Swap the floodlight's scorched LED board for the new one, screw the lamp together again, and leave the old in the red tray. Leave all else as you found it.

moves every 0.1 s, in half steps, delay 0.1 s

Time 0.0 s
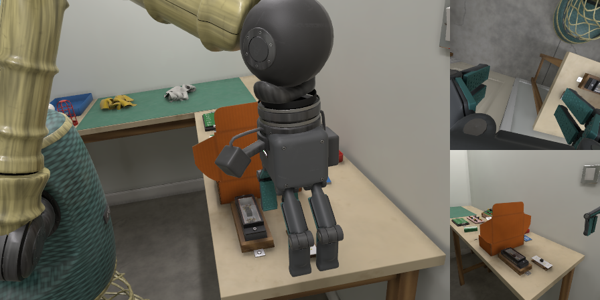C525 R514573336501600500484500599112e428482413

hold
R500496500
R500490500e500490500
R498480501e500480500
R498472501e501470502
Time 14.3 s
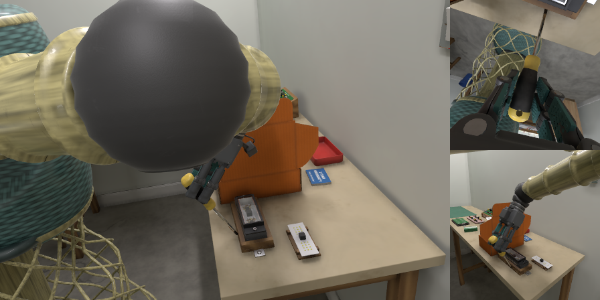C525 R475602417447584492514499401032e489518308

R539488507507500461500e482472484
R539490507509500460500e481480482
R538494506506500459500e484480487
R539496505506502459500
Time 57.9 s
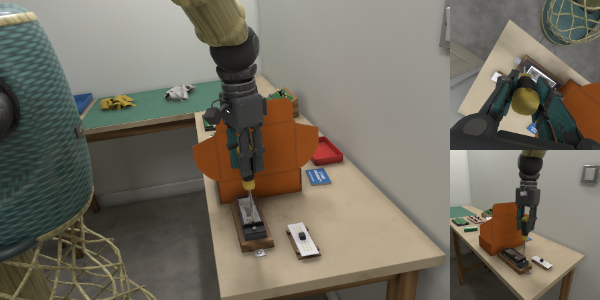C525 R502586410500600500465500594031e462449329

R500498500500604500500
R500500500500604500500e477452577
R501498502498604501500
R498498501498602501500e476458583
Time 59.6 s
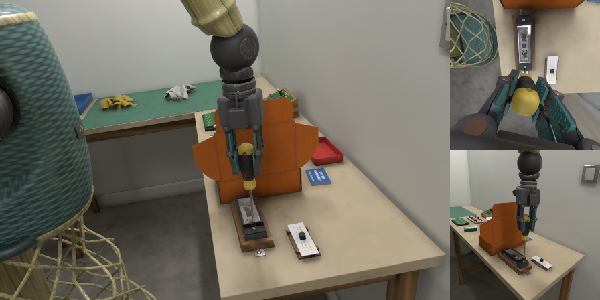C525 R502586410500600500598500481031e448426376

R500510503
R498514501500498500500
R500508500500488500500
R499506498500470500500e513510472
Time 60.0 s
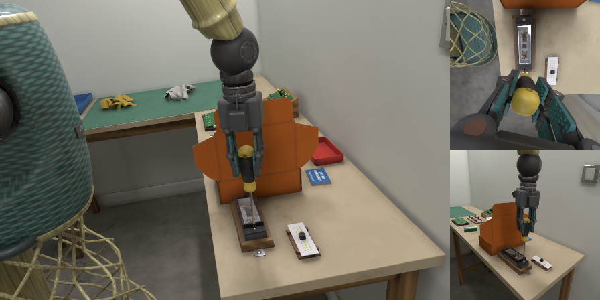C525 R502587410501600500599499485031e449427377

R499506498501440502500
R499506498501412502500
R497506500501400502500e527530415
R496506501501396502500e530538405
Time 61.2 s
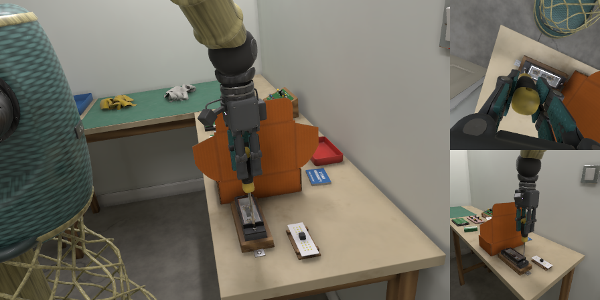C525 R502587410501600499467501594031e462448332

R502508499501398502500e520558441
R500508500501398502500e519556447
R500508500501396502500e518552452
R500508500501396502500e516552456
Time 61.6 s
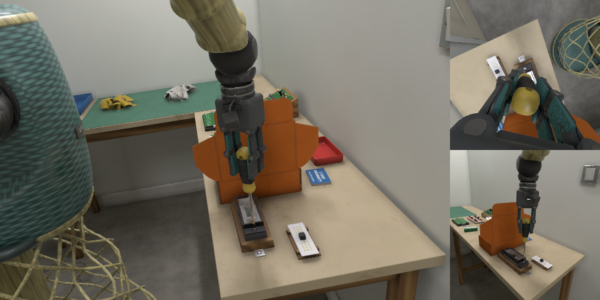C525 R502588410501600499410501543031e466458320

R501508502501398502500e515550460
R498508501501396502500e514548466
R498508501501396502500e512546467
R498508501501396502500e513544472
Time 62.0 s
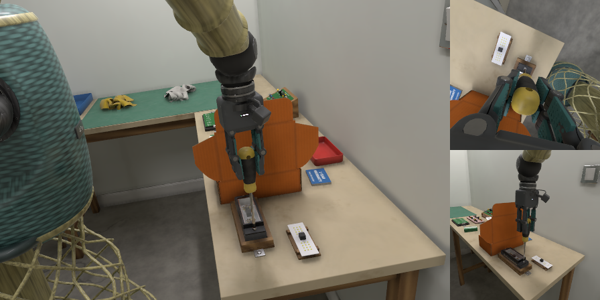C525 R502588410502600499406501467031e468468313

R498508501500398503500e513542474
R498508501500398503500e511540479
R498508501500398503500e509538480
R498508501500396503500e511536481
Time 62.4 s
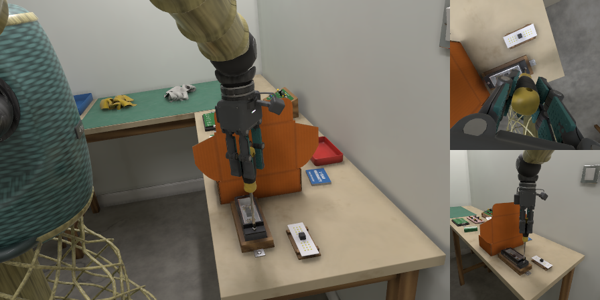C525 R502588410501600500456500410031e470475308

R497508500500396503500e509532483
R499508498500398503500e508530484
R499508498498398501500e507530487
R497508500498404501500e508528488
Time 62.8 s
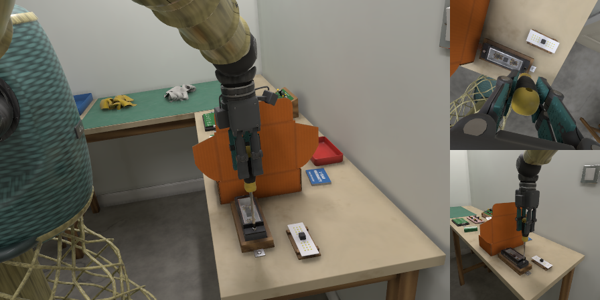C525 R502588411501600500532500405031e472481304

R500508500498440501500
R500508500500478503500
hold
hold
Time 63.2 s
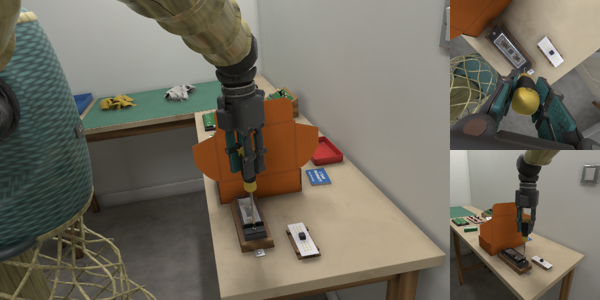C525 R502588411501600500564500423031e472485303

R497504500
R499498498
R500494500
R498486501
R498476501
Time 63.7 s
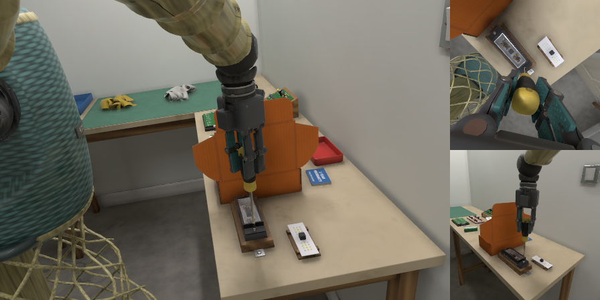C525 R502587410500600500564500423031e472485302

R500470503500506500500
R499476508500536500500
R498484514500566500500e498476517
R498492520500586500500e503472526
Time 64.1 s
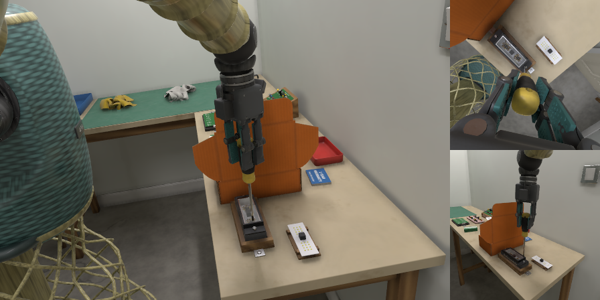C525 R502582411500600500555500416031e470481303

R496496521500594500500e503464533
R496498521500598500500e501460537
R496500521501600502500e500462538
R496498521501600502500e498460540
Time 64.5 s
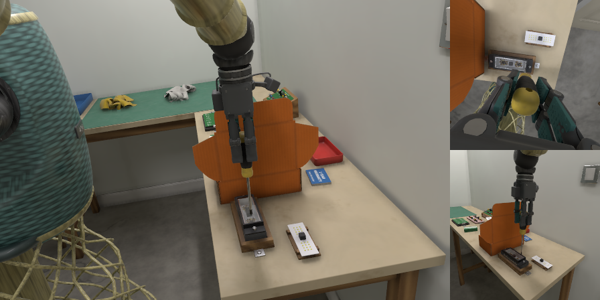C525 R501581416500600500478500402031e471472312

R498500520501600502500e498460540
R498500520501600502500e497458541
R496500521501600502500e495456545
R496500521501600502500e492454547
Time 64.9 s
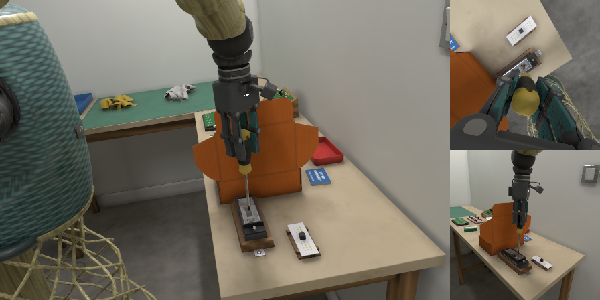C525 R501581420500600501422500437031e470465319

R496500518501598502500e487454548
R496500518501598502500e485454552
R496500518501600502500e483452556
R498498517502600503500e482450561
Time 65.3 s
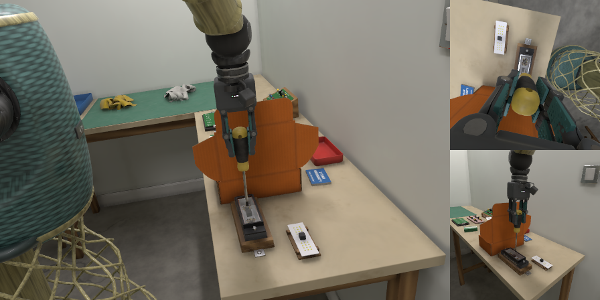C525 R500582424500600502402500518031e467452333

R496498518501600504500e480450565
R496500518501600504500e477450571
R496500518501600504500e473450575
R496498518501598504500e471452579
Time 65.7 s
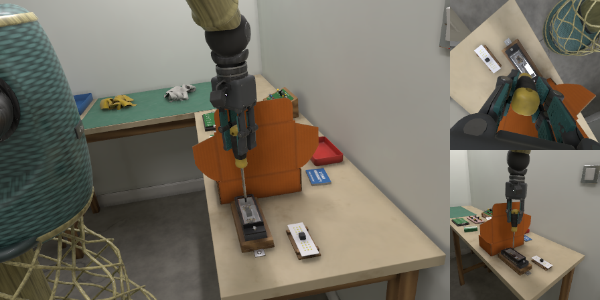C525 R499582428499600503435497576031e463443344

R496498518501598504500e469454583
R496500518501600504500e467460584
R498500520501600504500e467464584
R498498520501598504500e467468587
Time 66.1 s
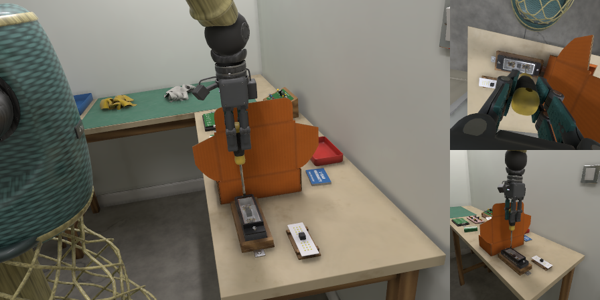C525 R499582432499600504506496600031e456433363

R496498518499598506500e466472589
R496498521499600506500e466478589
R496498521499600506500e464482587
R498498520499598506500e464486587
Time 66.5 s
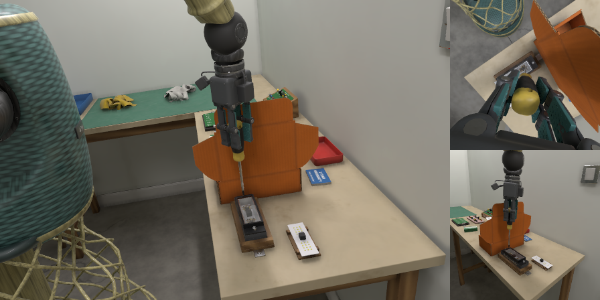C525 R498581436499600505574497567031e449427382

R498500520498596504500e465490584
R496504518498586504500
R497508515500572503500
R497516510501544502500
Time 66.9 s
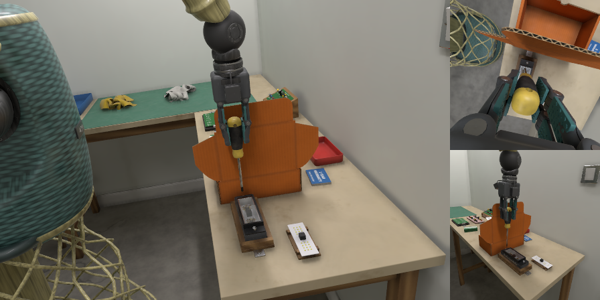C525 R498582441499600504600501494031e440425404

R498522504501516502500
R500516500500504500500
hold
R498498501500500500500
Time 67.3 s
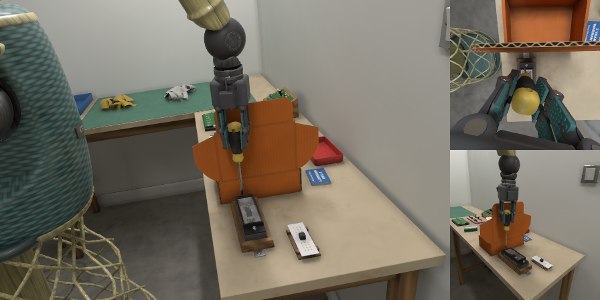C525 R498586441500600505598501481031e442426407

hold
hold
R501500502
R501500507
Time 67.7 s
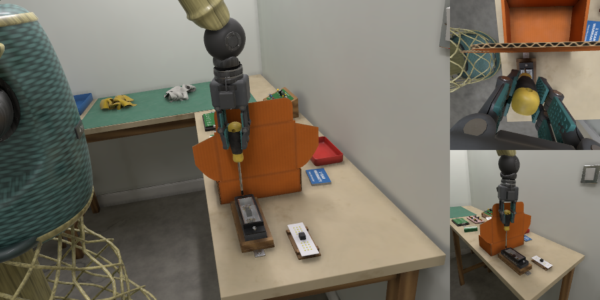C525 R498585442500600505598501480031e442426407

R502500512
R503502510
R502506506
R500508503501502502500
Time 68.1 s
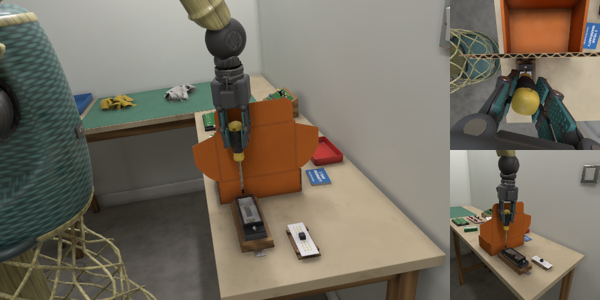C525 R498586443500600505598501481031e442427409

R500508503
R500510500500500500500
R500510500
R500500500
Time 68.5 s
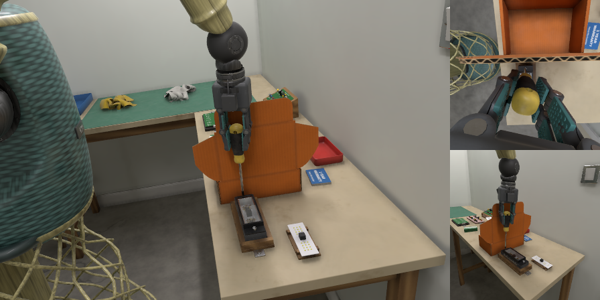C525 R498587444499600505598502480031e444428409

hold
hold
R498498501
hold
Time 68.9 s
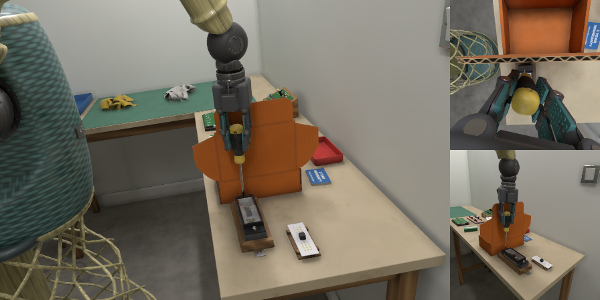C525 R498588444499600505598502480031e444428409

hold
hold
R502500499
R502502499
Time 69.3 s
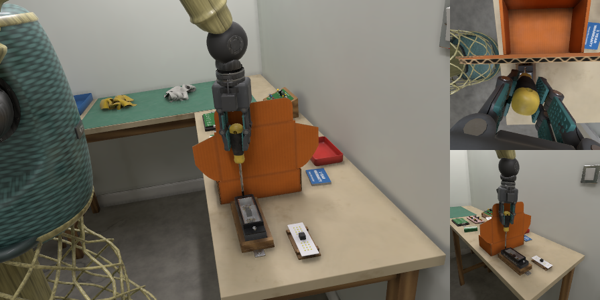C525 R498587444499600505598502480031e444428409

R502506499
R500508500500496500500
R498510501500484500500
R498508501500468497500
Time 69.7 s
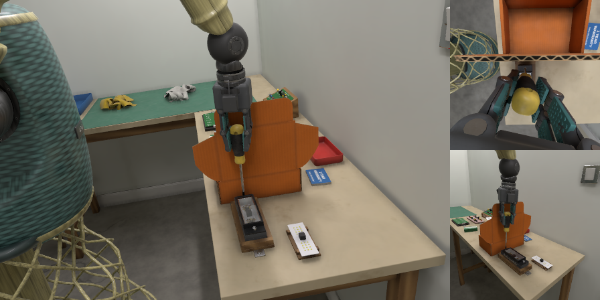C525 R499588444499600505598502483031e444428409

R498506501500450497500
R499506498502438499500
R497506500503432498500
R497504500502430496500
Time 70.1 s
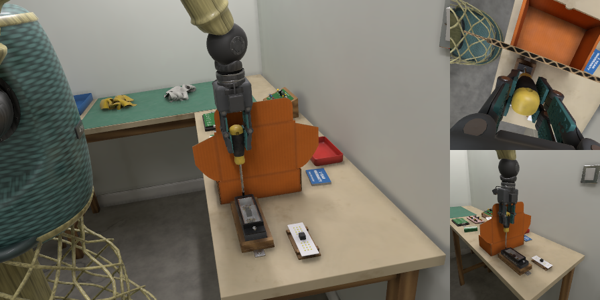C525 R498588444500600505596499529031e448429401

R498506501500430497500
R498506501502430499500
R497506500502432499500
R496506498502432496500
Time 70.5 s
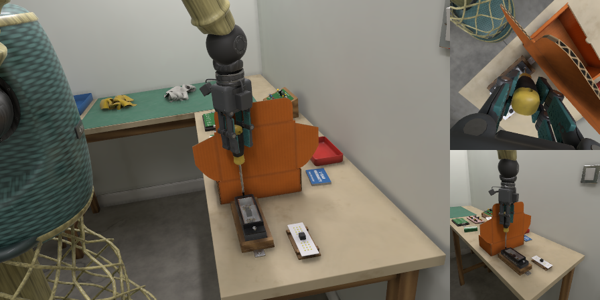C525 R498588444499600505573497568031e452430395

R497504500500432497500
R498504501502430499500
R500506500502430499500
R499506498503432498500
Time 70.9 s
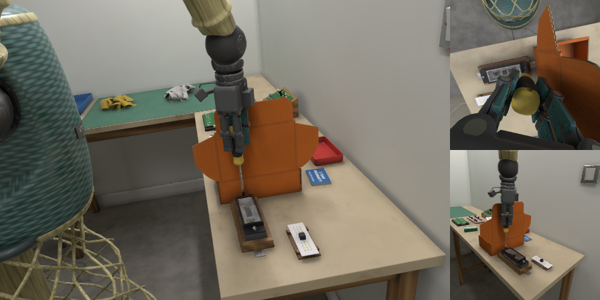C525 R498588444499600505529496596031e457432385

R499506498502430496500
R500506500500430497500
R500506500500432497500
R499506498503432498500
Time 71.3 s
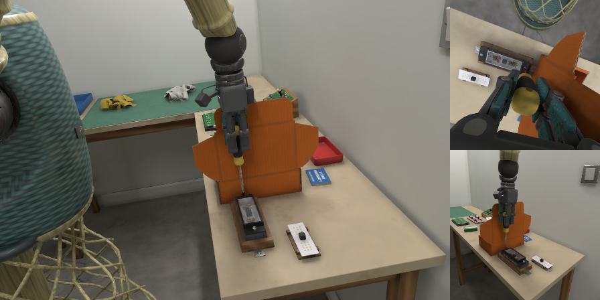C525 R498588443500600504477496597031e462436376

R499506498503430498500
R500504500502430499500
R500504500502432499500
R500506500502432499500
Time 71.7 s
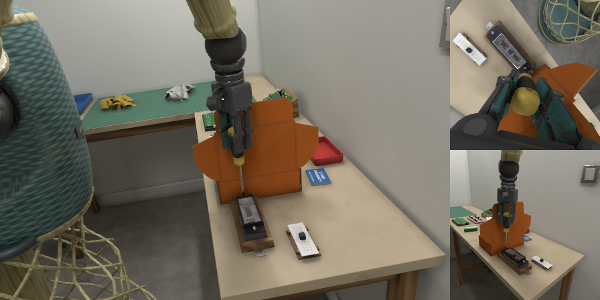C525 R498588443500600504431497572031e468441366

R498506501503430498500
R498506501503430498500
R500504500502432499500
R500504500502432499500
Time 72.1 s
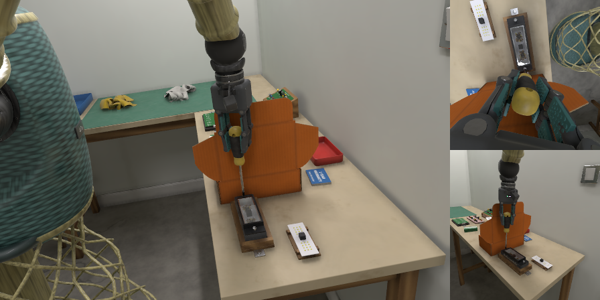C525 R498588443500600504404499528031e473448357

R498506501503432498500
R498506501503430498500
R500506503502430499500
R500504503502432499500
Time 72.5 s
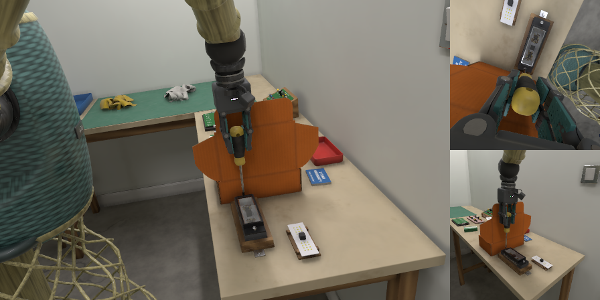C525 R498588443500600505403501476031e477455349

R498506501502432499500
R498506501503430498500
R498506501502430499500
R498504501500430497500
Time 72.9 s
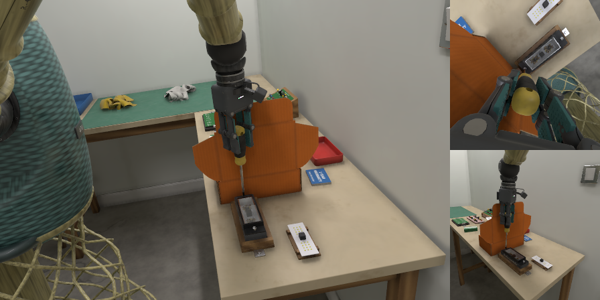C525 R498588443500600505428503431031e481461344

R498506501500430497500
R498506501500432497500
R498504501502432499500
R498504501502440499500
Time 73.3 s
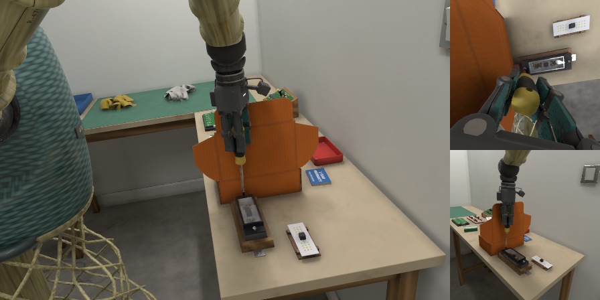C525 R498588444500600505472505404031e483466340

R497504500500466500500
hold
hold
hold
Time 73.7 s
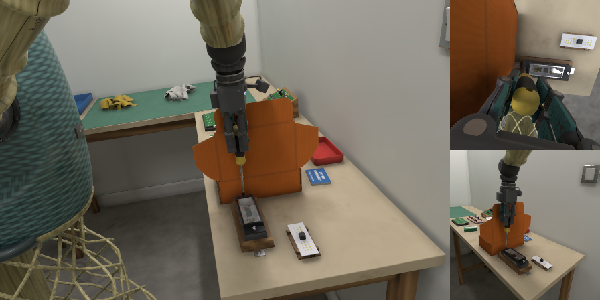C525 R498588444500600505493505400031e484469338

R500494500
R499490498
R497492500
R498496501500506500500
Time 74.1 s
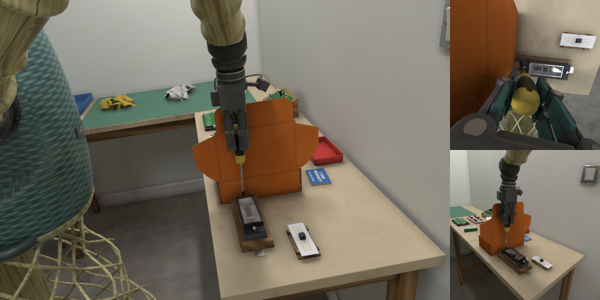C525 R498587443499600505493505400031e484469337

R500498500500542503500
R500498500499584506500e485464522
R500498503499600506500
R498500501499602506500e477452539
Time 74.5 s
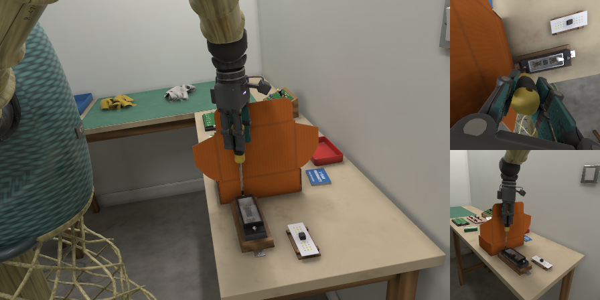C525 R498587443499600505452504412031e482465340

R498498501499604506500e474452541
R498498501499604506500
R498498501498602507500e468448553
R498498501498604507500e468450556
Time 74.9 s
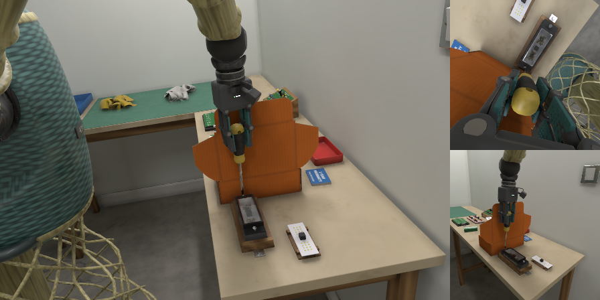C525 R498587443499600505402500482031e475451352

R501498502498604507500
R500498500499602506500
R500498500498602504500e459452571
R498498501497604505500
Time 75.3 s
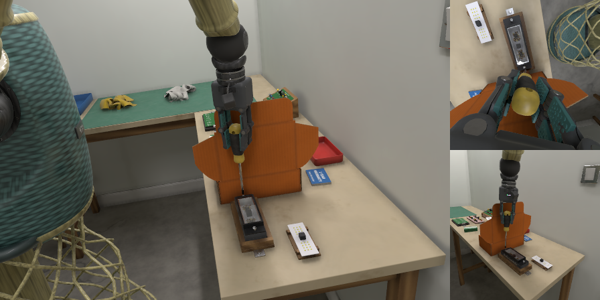C525 R498587443499600506413496550031e468443362

R498498501498604507500
R501498502499602506500
R500498500499602506500e461472569
R500500500499602506500
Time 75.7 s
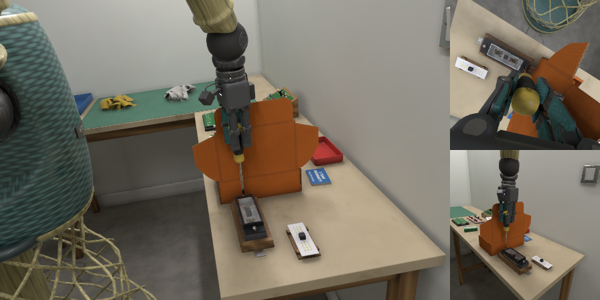C525 R498587443499600505475495597031e459433379

R500500500499602506500
R500498500498602507500
R500498500498602507500e464486567
R500498500498602504500
